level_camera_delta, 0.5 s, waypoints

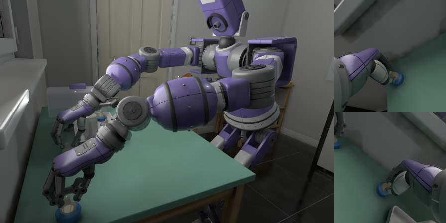R -294 313 572, -15 98 -12, -77 -19 -61, 17, tips 15 31 125, 24 64 125, 6 64 125, -10 40 66. L -185 313 345, -16 98 -10, 82 19 54, 17, tips 15 -31 125, 23 -62 126, 7 -62 126, -10 -40 66. Base. Camera 1142, 2 30 95, 100 -7 0

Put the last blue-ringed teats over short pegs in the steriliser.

R500500500500500500484t500509500i500493500m500491500r500500500 L500500500500500500483t500492500i500510500m500509500r500500500
